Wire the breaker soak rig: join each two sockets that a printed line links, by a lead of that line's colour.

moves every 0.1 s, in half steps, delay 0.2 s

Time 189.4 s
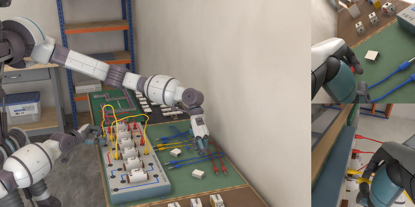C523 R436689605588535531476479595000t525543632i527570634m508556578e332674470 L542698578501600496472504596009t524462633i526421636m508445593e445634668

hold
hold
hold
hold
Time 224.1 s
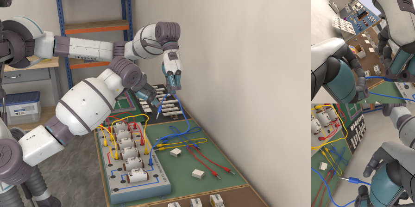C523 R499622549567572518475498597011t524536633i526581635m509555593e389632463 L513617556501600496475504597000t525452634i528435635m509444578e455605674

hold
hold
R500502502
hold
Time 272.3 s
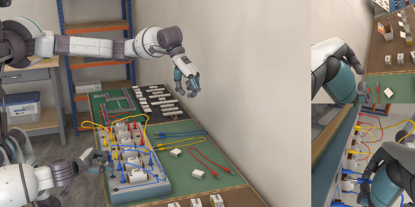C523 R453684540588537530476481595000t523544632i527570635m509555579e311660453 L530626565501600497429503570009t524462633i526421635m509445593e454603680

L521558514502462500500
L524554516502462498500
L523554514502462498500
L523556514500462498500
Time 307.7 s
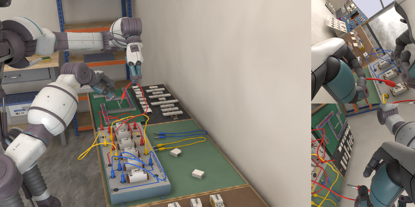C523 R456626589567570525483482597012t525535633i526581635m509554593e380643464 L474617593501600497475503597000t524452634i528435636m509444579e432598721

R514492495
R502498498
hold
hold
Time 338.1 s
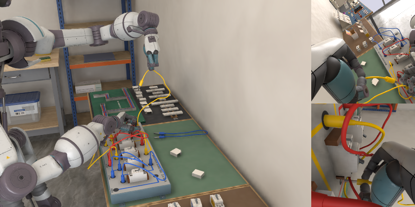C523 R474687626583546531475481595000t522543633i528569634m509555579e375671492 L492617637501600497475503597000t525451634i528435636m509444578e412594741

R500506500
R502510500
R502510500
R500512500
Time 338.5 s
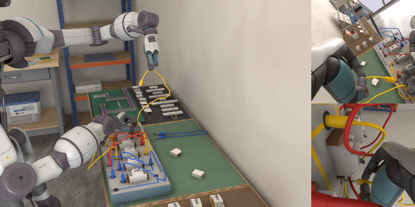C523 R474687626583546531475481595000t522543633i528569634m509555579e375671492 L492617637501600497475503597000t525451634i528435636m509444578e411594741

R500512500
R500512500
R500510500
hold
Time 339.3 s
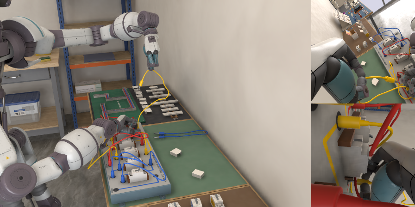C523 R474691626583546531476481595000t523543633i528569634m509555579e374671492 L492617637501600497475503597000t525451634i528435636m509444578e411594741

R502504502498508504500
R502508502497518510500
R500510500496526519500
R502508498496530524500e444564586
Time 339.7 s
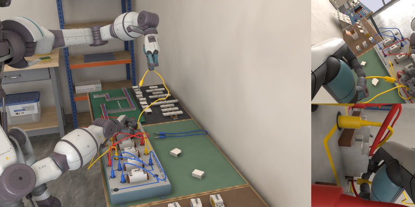C523 R474691626583548527480481596000t522543633i528569634m509555579e370676497 L492617637501600497475503597000t525451634i528435636m509444578e411594741

R502508498497524526500e469540569
R500508498496512524500e501512534
R502510498498504518500t505523487i504479487m500501500e513498511
R502520496e504500504
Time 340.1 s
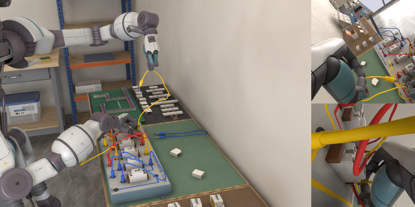C523 R474693626577563513499481598000t522543633i528569634m509555579e364684510 L492617637501600497475503597000t525451634i528435636m509444578e411594741

R500528498e494502501
R502534498e492504501
R502532498e492504499
R502530496e494504499
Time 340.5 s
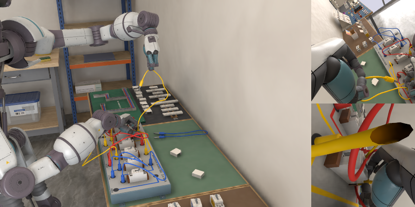C523 R474696626573567512501482598000t520544632i528570635m509556579e364684510 L492617637501600497475503597000t525451634i528435636m509444578e411594741

Re496502498
R504528498
R504520498
R504512498
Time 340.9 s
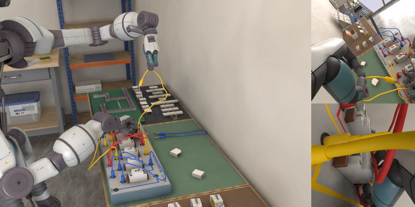C523 R474698626573567512501481598000t518544631i528570635m509556579e364684510 L491617637501600497475503597000t525451634i528435636m509444578e412594741

R504508498
hold
hold
hold
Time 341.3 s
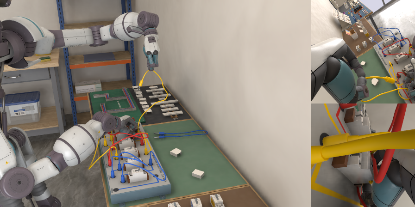C523 R474698626573567512501482598000t518544632i528570635m509556579e364685510 L492617637501600497475503597000t525451634i528435636m509444578e412594741

hold
hold
hold
hold
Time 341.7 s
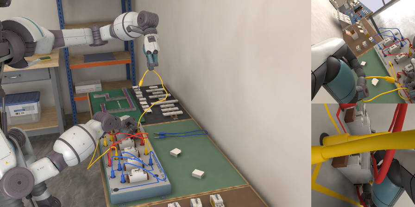C523 R474698626573567512501482598000t518544632i528570635m509556579e364685510 L492617637501600497475503597000t525451634i528435636m509444578e411594741

hold
hold
hold
hold
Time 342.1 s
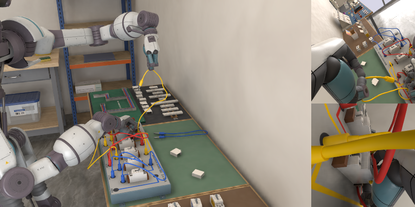C523 R474698626573567512501482598000t518544632i528570635m509556579e364684510 L492617637501600497475503597000t525451634i528435636m509444578e412594741

R502504498t509520490i504480487
R502500498t507510496i501490494m500499505
R500500498t505497501i499504499m500501509
R500498496t505492501i499511500m500499512
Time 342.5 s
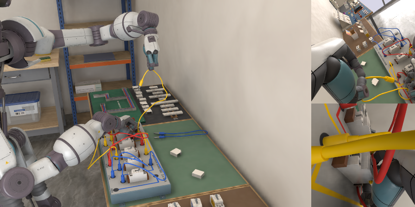C523 R473697626573567512501482598000t518544632i527570635m509556579e364685510 L492617637501600497475503597000t525451634i528435636m509444578e412594741

R498486498t505491501i499512500m499499511
R496470498t504491501i499510500m499500509
R496458500502496496500t503494501i499506500m499501507
R498452500501492492500i499500500m500501504
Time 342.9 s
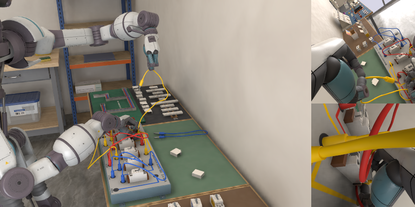C523 R473695625573567512501482598010t524537633i526581635m508554592e365684510 L492617637501600497475503597000t525451634i528435636m509444578e412594741

R506452501503488486500i500498500m501500500
R514452503504482478500t499502500i501497501m500499498e528472463
R523460506504478476500t498503499i500498500m500499497
R529464507504478476500m500500497
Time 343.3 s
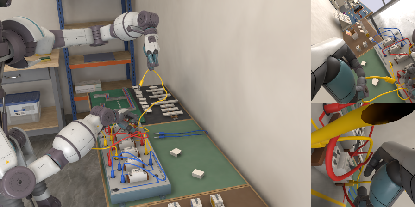C523 R474684626578560518492481598016t526532634i526582635m509555596e369680504 L492617637501600497475503597000t525451634i528435636m509444578e411594741

R529466507504484481500m500500498
R525474506503490490500t500501500
R515486505 L500502500
hold
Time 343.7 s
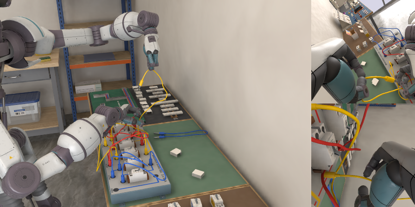C523 R480676628583547529477481595012t524536633i526581635m508554593e379671497 L492617637501600497475503597000t525451634i528435636m509444578e412594741

R498502500500500500500
hold
hold
hold
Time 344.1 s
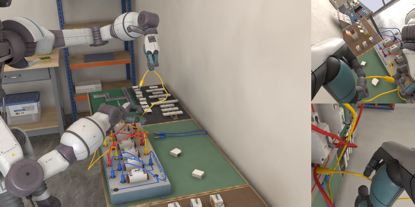C523 R481675628583546530476481595011t524536633i526581635m508554593e380670496 L492617637501600497475503597000t525451634i528435636m509444578e412594741

hold
hold
hold
hold
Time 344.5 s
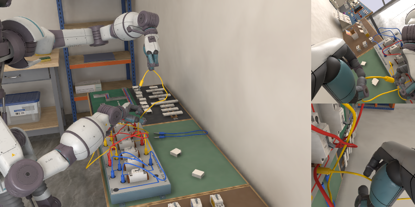C523 R481675628583546530476481595011t524536633i526581635m508554593e380670496 L492617637501600497475503597000t525451634i528435636m509444578e412594741

hold
hold
hold
hold
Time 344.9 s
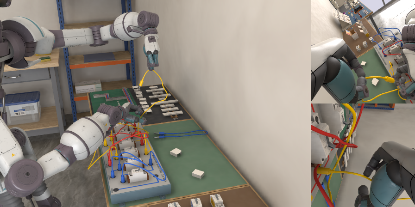C523 R481675628583546530476481595011t524536633i526581635m508554593e380670496 L492617637501600497475503597000t525451634i528435636m509444578e412594741

hold
hold
R485486495
R469470489
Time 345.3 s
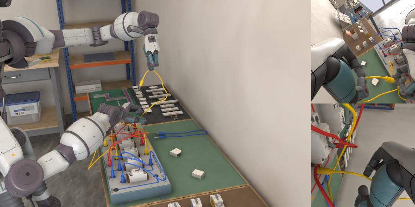C523 R481675628583546530476481595011t524536633i526581635m508554593e380670496 L492617637501600497475503597000t525451634i528435636m509444578e412594741

R452450483498500504500
R446434481497500508500
R465410491494500517500
R492396505490502523500e571460523
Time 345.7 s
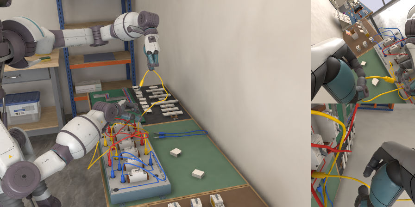C523 R473667625582548530476481595011t524536633i526581635m508554593e377670493 L492617637501600497475503597000t525451634i528435636m509444578e412594741

R518390516489500527500e598440538
R530394523489500527500
R534394521490500523500
R530398517492500519500
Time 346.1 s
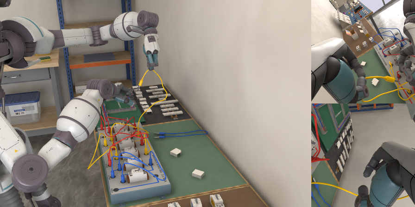C523 R472646627573563526479484596011t524536633i526581635m508554593e396658499 L492617637501600497475503597000t525451634i528435636m509444578e412594741

R521416510495500513500
R517438506
R510470503
hold
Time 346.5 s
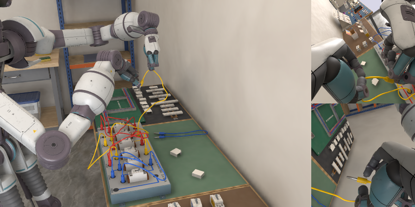C523 R477626630565572523481487597011t524536633i526581635m508554593e410644505 L492617637501600497475503597000t525451634i528435636m509444578e412594741

hold
hold
hold
hold
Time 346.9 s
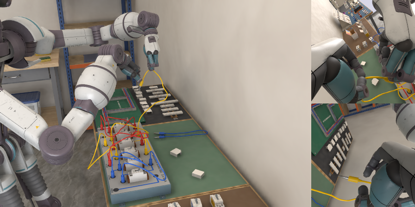C523 R478624630565572523481487597011t524536633i526581635m508554593e411643505 L492617637501600497475503597000t525451634i528435636m509444578e412594741

hold
R500500500
hold
R498504502
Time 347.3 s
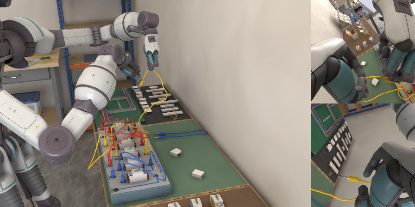C523 R478624630566572523481487597011t524536633i526581635m508554593e411643505 L492617637501600497475503597000t525451634i528435636m509444578e412594741

R493516509
R494528517
R502536522
R514534523502500498500
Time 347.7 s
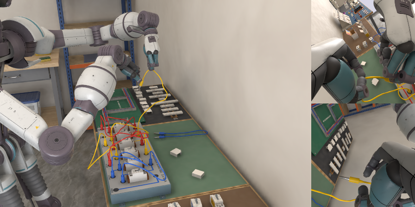C523 R477626631565572523481487597011t524536633i526581635m508554593e410645506 L492617637501600497475503597000t525451634i528435636m509444578e412594741

R522522516
R521510508
R512502503
hold
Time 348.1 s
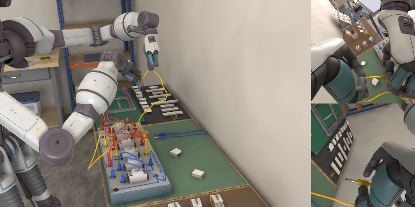C523 R481632635566571523481486597011t524536633i526581635m508554593e409647509 L492617637501600497475503597000t525451634i528435636m509444578e412594741

hold
hold
Ri500499500
Rt500504500i501495500
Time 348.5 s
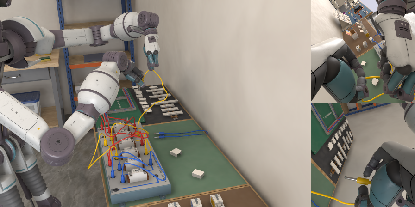C523 R481632635566571524480486597011t524536633i526581635m508554593e409647509 L492617637501600497475503597000t525451634i528435636m509444578e412594741

hold
Ri501495500
Ri500495500
Rt499502500i500495500
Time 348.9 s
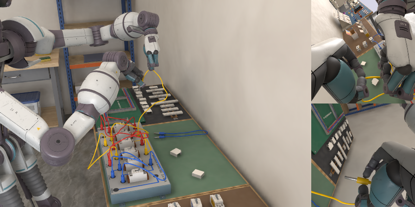C523 R482632635566571524480486597006t525539633i527577635m508554593e409647509 L492617637501600497475503597000t525451634i528435636m509444578e412594741

Ri500495500
Rt500503500i501495500
Rt501503498i501497498
Rt502512494i502489494m500500497
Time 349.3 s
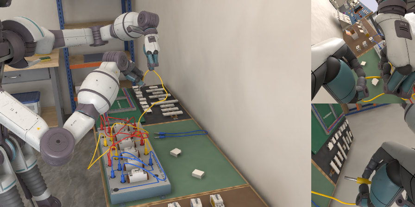C523 R481632635566571524480486597002t524540633i527572636m508554593e409647509 L492617637501600497475503597000t525451634i528435636m509444578e412594741

Rt503520489i504483488m500499496
Rt503521489i504481488
Rt503522489i504480488m500500496
Rm500500496
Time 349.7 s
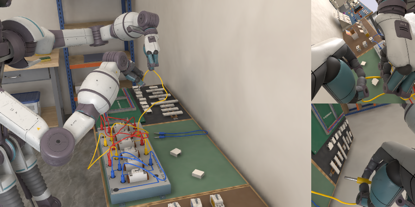C523 R481632635566571524480486597000t524543632i527570634m508554590e409647509 L492617637501600497475503597000t525451634i528435636m509444578e412594741

Ri504481489m500500496
Rm500500496
hold
R498500500m500500496 Li505521485
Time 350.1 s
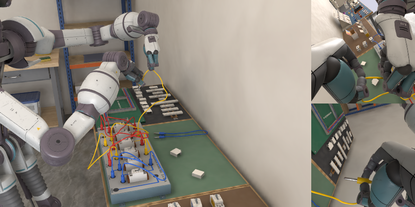C523 R481632635566571524480486597000t523543632i528570634m508554585e409647509 L492617637501600497475503597000t525451634i528435636m509444578e412594741

R494500499 L494500499t502485490i503514490m500500503
R488500497m500501497 L488500497t500499496i500499497m500500507
R482500498 L480500496t500510499i499488500m500501513
R474500497 L473500495t499512500i498486500
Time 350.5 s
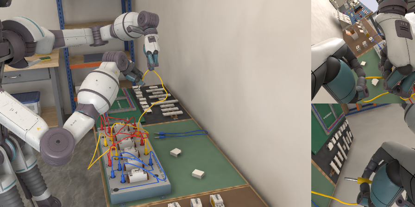C523 R481632635566571524480486597000t523543632i527570634m508554581e409647509 L491617637501600497475503597000t525451634i528435635m509445580e411594741

R465500495t505521489m500501499 L465500495t500511501i498487501m500501505e479488516
R457498492 L465498495t500505501i499495501m500500503
R439492488 L498492502t500501500i500499500
R422488486e479518486 L541488510i500501500
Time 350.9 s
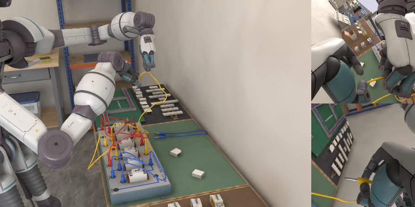C523 R474632634566571524480486597000t523543632i527570634m508555579e407649507 L485617636501600498475503597009t524462633i526421635m509446591e407592744

R410492485 L578490520
R400498484 L595502527
R390506481500502500500 L589534527500500500500
R383514479502502496500 L573566527
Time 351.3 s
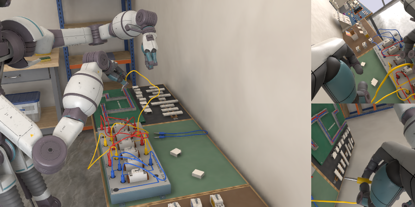C523 R456631631566571524480486597000t524543632i527570634m508556579e401654502 L495615639501600497475503597009t524463633i526421635m509446593e414594739

R390540481505500487500 L557586527500502498500e513524487
R406570483506500481500 L549592523e509524487
R439596488510502475500e359582456 L544598522502502498500e509530485
R469606493511502471500e349572455 L546596520502502498500e512532483
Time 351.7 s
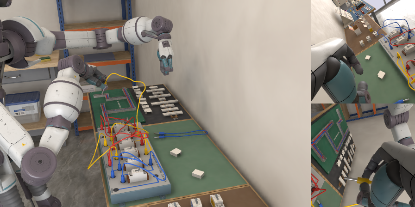C523 R432637627571566525480485597000t524543632i527570634m508556579e384666495 L510630645500600496476504597009t524463633i526421635m509446593e418600735

R487616495511500471500e351558459 L546604522e514536479
R498616498509500471500 L546598522500502498500e516534476
R508616503507500473500 L542598520
R517614506506500479500 L534604517502502498500
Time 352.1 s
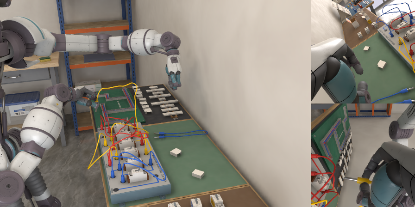C523 R426659626583548529478481596000t524543632i527570634m508556579e353679487 L520651649500600496478504597009t524463633i526421635m509446593e421607730

R519596504 L523606512502502498500
R516574502 L515608507
R510542503t503522489i504480488 L506610503e502536482
R504514502500500500500 L500608500500502500500e502536480
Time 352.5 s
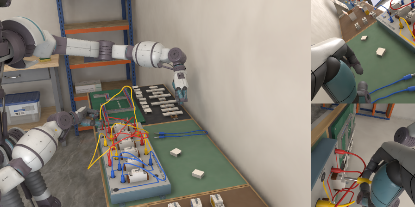C523 R429680627588536530476481595000t524543632i527570634m508556579e341683486 L527674652501600496479504598009t524463633i526421635m509446593e423616724

L500588502e502532482
R500500500 L498570500
L500538500
L500512498
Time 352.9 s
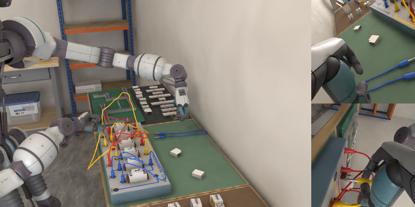C523 R430683627588536530476481595000t522543632i528570634m508556579e340683487 L527695652500600496480504598009t524463633i526421635m509446593e424623720

hold
hold
hold
hold
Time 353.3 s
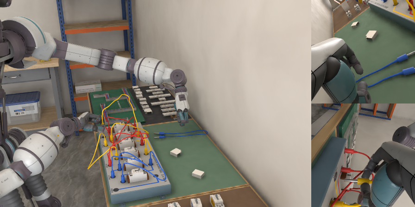C523 R430683627588536530476481595000t522543632i528570634m508556579e340683487 L527698652501600496480504598009t524463633i526421635m509446593e424624720

hold
R502498502
hold
R500500500
